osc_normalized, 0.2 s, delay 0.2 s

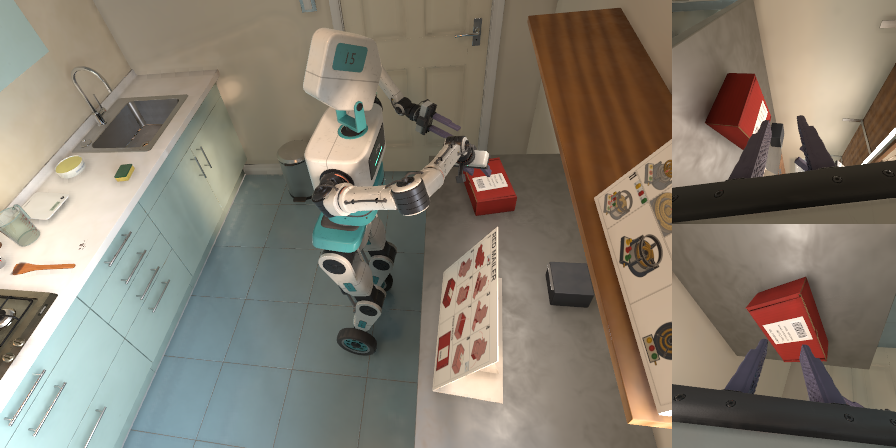R 482 90 209, 29 49 -82, -95 24 -19, 50. L 368 341 182, 89 -43 -17, 23 8 97, 40. Base. Camera 495 -1097 1279, -31 60 -73, 94 29 -17

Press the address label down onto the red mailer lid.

done
